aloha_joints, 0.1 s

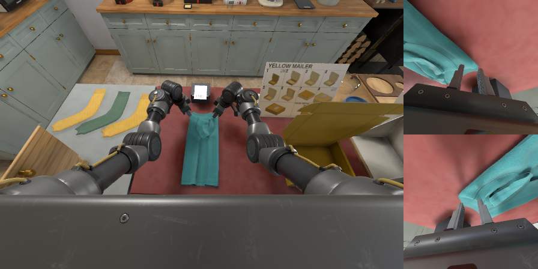R joints 39 -7 1 52 -45 -77 -10, 647 -83 63, 16 27 -95, -86 52 0, 31. L joints 40 -10 3 50 -31 -79 -27, 660 79 62, 15 -27 -95, 87 49 -1, 31. Torso joints 866. Base. Head 0 60. Camera 117 0 744, 50 0 -87, 0 -100 0
[0.701, -0.168, 0.061, 0.864, -0.542, -1.373, -0.469, 0.28, 0.681, -0.123, 0.015, 0.913, -0.788, -1.352, -0.180, 0.28, 0.866, 0.000, 0.000, 0.000, 0.000, 1.048]

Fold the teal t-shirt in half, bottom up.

[0.711, -0.165, 0.045, 0.835, -0.529, -1.350, -0.470, 0.28, 0.686, -0.120, 0.002, 0.895, -0.775, -1.334, -0.186, 0.28, 0.866, 0.000, 0.000, 0.000, 0.002, 1.048]
